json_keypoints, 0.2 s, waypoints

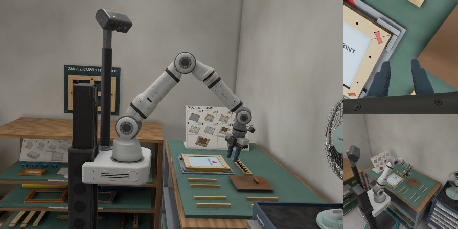R 575 12 118, -13 18 -98, 60 -77 -22, 30. Base. Camera 217 -1526 567, 3 99 -16, 100 -2 5
{"arm": {"points": [590.6, -9.5, 235.1, 560.3, 31.0, 123.5, 590.5, -7.6, 112.5]}, "base": [0.0, 0.0, 0.000]}

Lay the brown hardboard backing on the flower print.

{"arm": {"points": [627.2, -40.9, 232.4, 593.1, -20.8, 116.3, 636.7, -44.9, 110.2]}, "base": [0.1, 0.0, 0.000]}
